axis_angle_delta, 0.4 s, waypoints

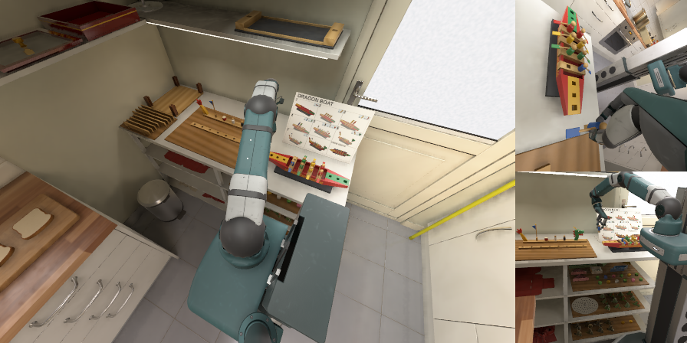R 227 -540 994, 29 7 -95, -64 76 -14, 5, tips 15 34 124, 15 63 125, 7 45 63. Base. Head -65 55. Camera -29 107 1671, 24 -52 -82, -91 -42 0

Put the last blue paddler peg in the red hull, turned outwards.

position: -0.1 0.0 0.0; rotation: 0.11 -0.95 -0.30 0.1; gripper: 0.0; thumb: 0.1 0.8 -0.2; index: 0.1 -0.7 -0.3; middle: 0.0 0.0 0.0
base: -10.7 0.1 -1.0
